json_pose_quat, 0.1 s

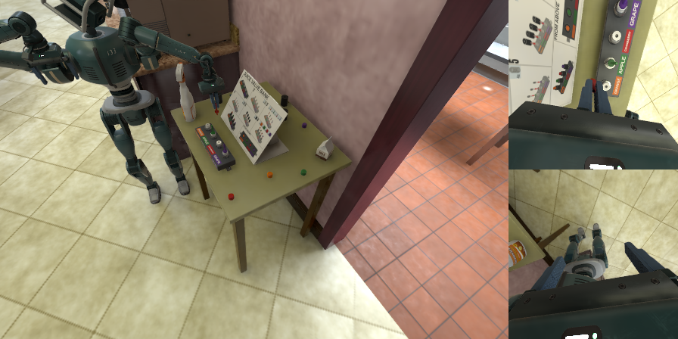R 279 -139 360, -1 0 -100, 0 -100 0, 110. L 432 467 187, 25 3 -97, 10 -99 -1, 6. Base. Camera 1412 316 907, -59 21 -78, 33 94 1
{"right": {"position": [0.279, -0.139, 0.360], "rotation": [0.001, -1.000, 0.000, 0.005], "gripper": 0.110}, "left": {"position": [0.432, 0.467, 0.187], "rotation": [0.011, -0.991, -0.051, -0.126], "gripper": 0.006}, "base": [0.000, 0.000, 0.000]}

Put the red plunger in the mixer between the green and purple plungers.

{"left": {"position": [0.483, 0.455, 0.179], "rotation": [0.010, -0.990, -0.056, -0.131]}}
